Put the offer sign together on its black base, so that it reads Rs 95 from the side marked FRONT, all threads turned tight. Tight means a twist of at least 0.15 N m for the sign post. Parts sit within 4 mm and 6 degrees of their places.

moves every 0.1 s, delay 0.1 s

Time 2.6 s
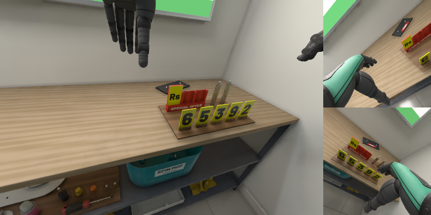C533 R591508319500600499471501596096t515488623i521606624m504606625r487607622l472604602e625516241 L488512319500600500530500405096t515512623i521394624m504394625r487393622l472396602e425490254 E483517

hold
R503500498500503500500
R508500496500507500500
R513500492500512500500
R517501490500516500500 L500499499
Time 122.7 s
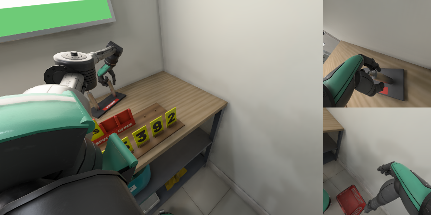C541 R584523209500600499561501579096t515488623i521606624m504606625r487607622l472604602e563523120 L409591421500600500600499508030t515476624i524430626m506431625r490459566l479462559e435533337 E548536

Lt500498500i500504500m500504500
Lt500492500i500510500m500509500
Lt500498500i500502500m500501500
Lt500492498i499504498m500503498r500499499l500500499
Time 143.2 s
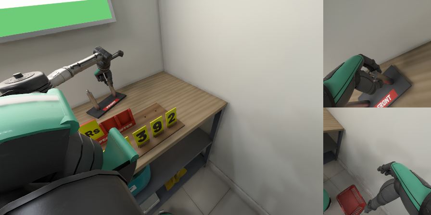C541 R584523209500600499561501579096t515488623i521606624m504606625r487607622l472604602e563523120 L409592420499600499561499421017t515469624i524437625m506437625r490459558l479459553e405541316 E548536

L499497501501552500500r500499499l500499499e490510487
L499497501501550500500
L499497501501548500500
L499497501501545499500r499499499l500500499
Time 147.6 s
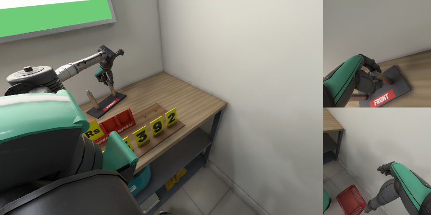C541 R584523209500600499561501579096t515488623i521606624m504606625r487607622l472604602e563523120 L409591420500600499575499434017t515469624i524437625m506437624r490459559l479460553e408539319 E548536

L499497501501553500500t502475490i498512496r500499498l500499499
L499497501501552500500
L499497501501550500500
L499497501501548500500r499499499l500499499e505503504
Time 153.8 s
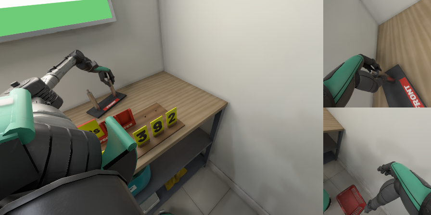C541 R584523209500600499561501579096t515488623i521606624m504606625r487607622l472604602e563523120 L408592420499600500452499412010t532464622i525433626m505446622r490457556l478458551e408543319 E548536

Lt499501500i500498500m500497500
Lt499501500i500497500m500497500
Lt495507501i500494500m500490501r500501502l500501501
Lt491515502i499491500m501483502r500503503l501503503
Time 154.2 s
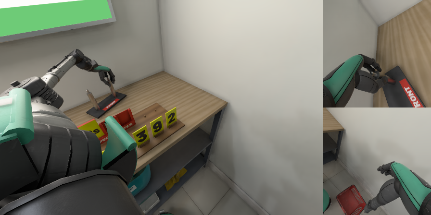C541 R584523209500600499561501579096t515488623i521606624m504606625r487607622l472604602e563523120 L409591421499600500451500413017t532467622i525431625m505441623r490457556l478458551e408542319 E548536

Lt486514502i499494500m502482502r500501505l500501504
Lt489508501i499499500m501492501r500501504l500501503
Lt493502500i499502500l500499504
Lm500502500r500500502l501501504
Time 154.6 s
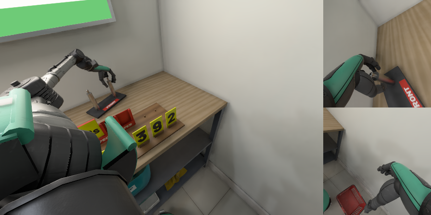C541 R584523209500600499561501579096t515488623i521606624m504606625r487607622l472604602e563523120 L409591421499600500451499413042t518481624i524425626m506424625r490459561l478460555e408542319 E548536

Lt498500500r500500502l501501504
Lr500500502
Lr500500502
Lr500500502
Lr500500502
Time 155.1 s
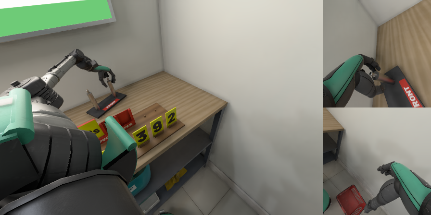C541 R584523209500600499561501579096t515488623i521606624m504606625r487607622l472604602e563523120 L409591420499600499451499413041t515481624i524426626m506426625r490459565l479461560e408542319 E548536

L500498500t500502500i500497500m500497500
L500491500
L500482499t500502500
L501469498500499500500
L503463496500498500500
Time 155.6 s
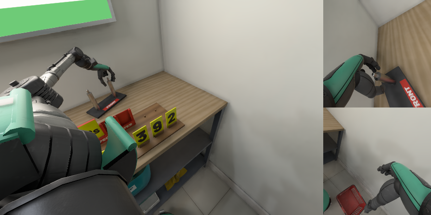C541 R584523209500600499561501579096t515488623i521606624m504606625r487607622l472604602e563523120 L409586420499600500451499413045t515483624i524423626m506423625r490459566l479461560e408541319 E548536

L506467491500496499500
L509479483499492500500
L513493474499487500500
L517505468500483500500e478523464
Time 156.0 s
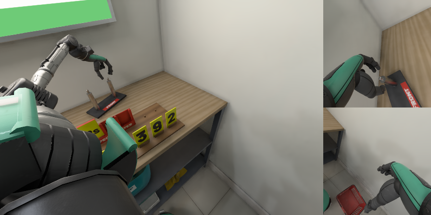C541 R584523209500600499561501579096t515488623i521606624m504606625r487607622l472604602e563523120 L412575416499600500459499409046t515483624i524423626m506423625r490459566l479461560e402545312 E548536

L518517464500482500500e480523462
L520525464500482499500e484520463
L520532464499482499500e487516465
L520535465499482499500e490512468
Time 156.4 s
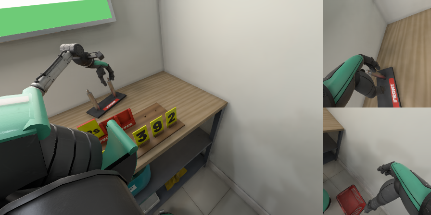C541 R584523209500600499561501579096t515488623i521606624m504606625r487607622l472604602e563523120 L419582401499600500484500401046t515483624i524423626m506423625r490459566l479461560e395553296 E548536

L519539467499483500500e493512472
L518540469499485500500e496511477
L516541472499486500500e498511481
L513536477500488499500
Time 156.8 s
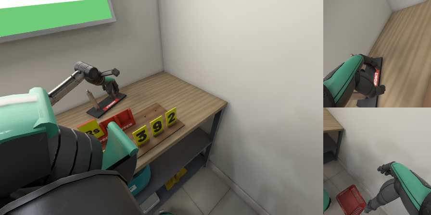C541 R584523209500600499561501579096t515488623i521606624m504606625r487607622l472604602e563523120 L427598387499600500507500400046t515483624i524423626m506423625r490459566l479461560e393558286 E548536

L509527484500492499500
L505517490499495500500
L502508495
hold
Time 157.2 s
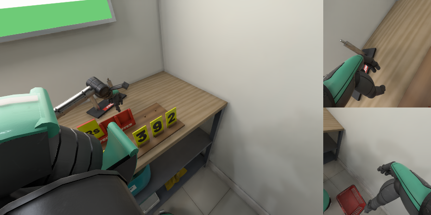C541 R584523209500600499561501579096t515488623i521606624m504606625r487607622l472604602e563523120 L430608381499600499519499402046t515483624i524423626m506423625r490459566l479461560e393559283 E548536

hold
hold
R500498500 L500497500e498493501
R499493499e498493499 L500492501501500499500e493474503
R499486499e498485498 L501486501e491458505
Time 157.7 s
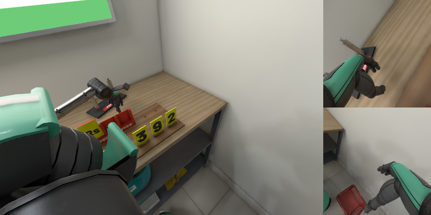C541 R584523209500600499561501579096t515488623i521606624m504606625r487607622l472604602e563523120 L431608381500600499519499402046t515483624i524423626m506423625r490459566l479461560e392556284 E548536

R499481499e498479497 L501481500e491451508
R499476499e501476498 L501476500e493450508
R500474499e504477500 L501474500e494453507
R500477500e504479500 L501477500e496462505
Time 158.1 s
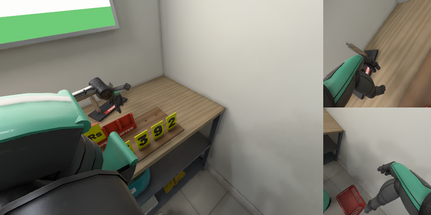C540 R586522210500600499561501579096t515488623i521606624m504606625r487607622l472604602e566521122 L433607383500600500519500402046t515483624i524423626m506423625r490459566l479461560e391544289 E548536

R500480501e502481499 L501480500e497468505
R500483501e501482498 L500483500e498472504
R500482500e501481498 L500482500e498470504
R500479500501500499500e501479498 L500479500e498467504
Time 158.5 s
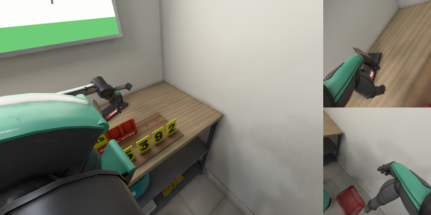C539 R588522212500600499561501579096t515488623i521606624m504606625r487607622l472604602e569522124 L436607385500600500519500402046t515483624i524423626m506423625r490459566l479461560e393539293 E548536

R501478500e500476498 L500478500e499465505
R501478501500500500500e499475498 L501478500e499465505
R501478501e501475500 L501478500e499466504
R500479501e501478499 L501480500e500469504
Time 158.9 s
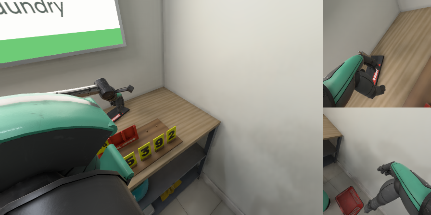C538 R591523214500600500561500579096t515488623i521606624m504606625r487607622l472604602e571523125 L438608388500600500519500402046t515483624i524423626m506423625r490459566l479461560e394538297 E548536

R500479500e500478499 L501480500500501500500e500470504
R500479500e500477499 L500479500e500468504
R501477500e500475499 L500477500e501466504
R501477500e500475500 L500477500e501465505
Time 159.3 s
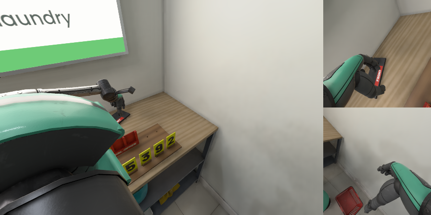C537 R593524216500600500561500579096t515488623i521606624m504606625r487607622l472604602e573522126 L440609389500600500518500402046t515483624i524423626m506423625r490459566l479461560e396532300 E548536

R501478501e499475499 L500478500e502465505
R500479501e498475499 L500479500e503465505
R500480501e497476498 L501481500e503466506
R500485500e494477496 L501486500e504469507
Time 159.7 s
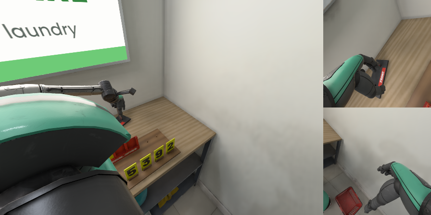C536 R594525217500600500561500579096t515488623i521606624m504606625r487607622l472604602e574523127 L441610390500600500518500402046t515483624i524423626m506423625r490459566l479461560e398528303 E548536

R500491500e494484497 L500491500e505475506
Re496493499 L500497499e504485505
R500501500
R501498500500500500500
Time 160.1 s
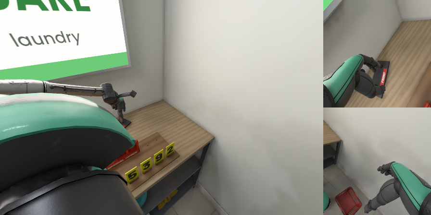C536 R594528218500600500561500579096t515488623i521606624m504606625r487607622l472604602e573524126 L441613390500600500518500402046t515483624i524423626m506423625r490459566l479461560e400526306 E548536

hold
R500499500
B498500499
B488501499
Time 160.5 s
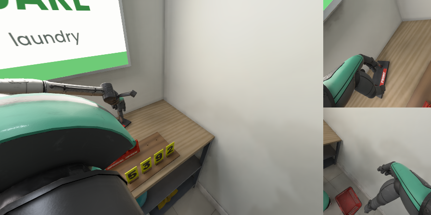C536 R594527218500600499561501579096t515488623i521606624m504606625r487607622l472604602e573524126 L441612390500600500518500402046t515483624i524423626m506423625r490459566l479461560e400526305 E548536

B473503500
B463504500
L492497495500500499500 B463504500
B473503500
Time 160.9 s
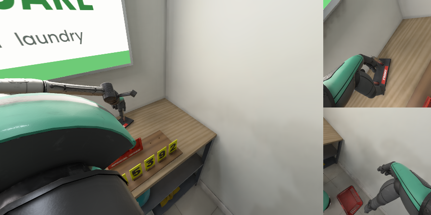C536 R594527218499600499561501579096t515488623i521606624m504606625r487607622l472604602e571524125 L441612390499600500518500402046t515483624i524423626m506423625r490459566l479461560e398526304 E548536

hold
hold
hold
hold
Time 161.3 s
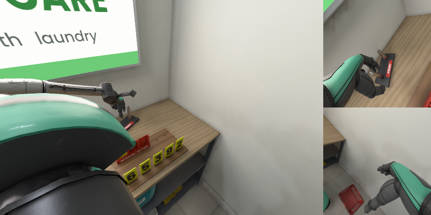C536 R594527218500600500561500579096t515488623i521606624m504606625r487607622l472604602e574524127 L441612391500600499518499402046t515483624i524423626m506423625r490459566l479461560e401526306 E548536

hold
hold
hold
hold
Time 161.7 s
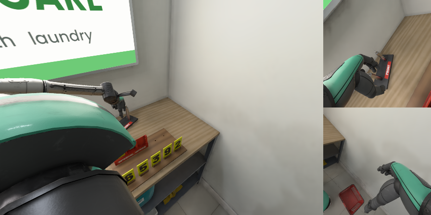C536 R594527218500600500561500579096t515488623i521606624m504606625r487607622l472604602e574524127 L442612391500600499518499402046t515483624i524423626m506423625r490459566l479461560e401526306 E548536

hold
hold
L504501495500497500500 B500500500
L505503486500493500500
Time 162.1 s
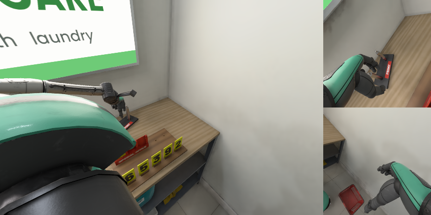C536 R594527218500600499561501579096t515488623i521606624m504606625r487607622l472604602e572524126 L441612390500600499518499402046t515483624i524423626m506423625r490459566l479461560e399526305 E548536

L510511476500488500500
L516521470500485500500
L521531468500483500500
L522537468500482500500
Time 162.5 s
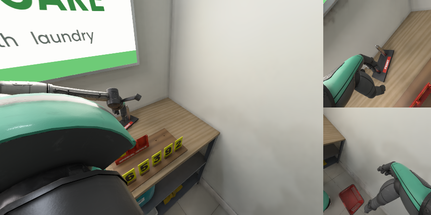C536 R594527218500600500561500579096t515488623i521606624m504606625r487607622l472604602e574524127 L447618381500600500535500406046t515483624i524423626m506423625r490459566l479461560e402528309 E548536

L521537469500483500500
L518534471500484500500
L513524477500487500500
L509514484500492500500
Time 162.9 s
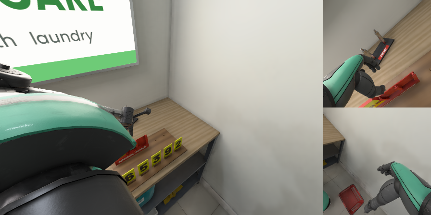C536 R594527218500600499561501579096t515488623i521606624m504606625r487607622l472604602e573524126 L454633368500600500556500417046t515483624i524423626m506423625r490459566l479461560e408534319 E548536

L504506492500496500500
L502502497
L500500500
hold
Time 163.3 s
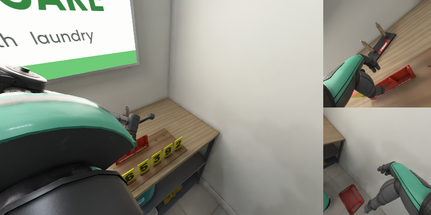C536 R594527218500600500561500579096t515488623i521606624m504606625r487607622l472604602e573524127 L456635365500600500561501421046t515483624i524423626m506423625r490459566l479461560e409535321 E548536

L500501500t500497500i500503500m500503500
L499507498499500499500t500494500i500505500m500505500
L498514496i500505500m500505500
L498521496499501499500t500496500i500506500m500505500
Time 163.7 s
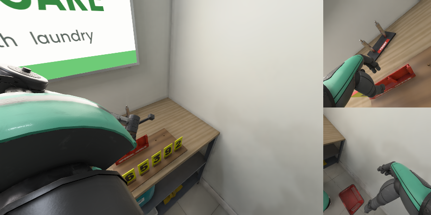C536 R594527218500600500561500579096t515488623i521606624m504606625r487607622l472604602e573524127 L456638364500600499561499421037t515478624i524427626m506427625r490459566l479461560e410536321 E548536

L500524498t500496500i500506500m500505500
L500521499t500496500i500506500m500505500
L501515500t500496500i500506500m500505500
L500508499t500496500i500506500m500505500
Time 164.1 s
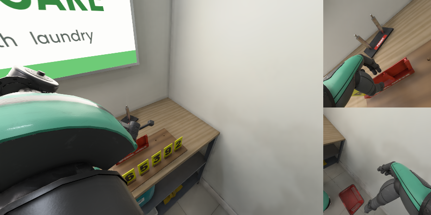C536 R594527218500600500561500579096t515488623i521606624m504606625r487607622l472604602e573524126 L456646364501600499560499420025t515474624i524435626m506433625r490459566l479461560e413539325 E548536

Lt500496500i500506500m500505500
L500500500t500496500i500506500m500505500
Lt500496500i500506500m500505500
Lt499495500i500506500m500505500
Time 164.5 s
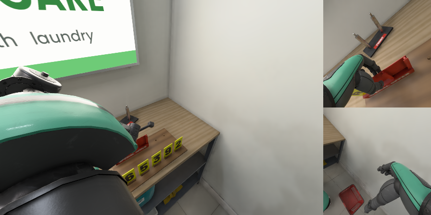C536 R594527218500600500561500579096t515488623i521606624m504606625r487607622l472604602e573524127 L456647364501600499560499420014t516470624i524442626m506439625r490459566l479461560e414539325 E548536

Lt499495500i500507500m500505500
Lt500495500i500506499m500505500
Lt500495500m500505500
Lm500505500
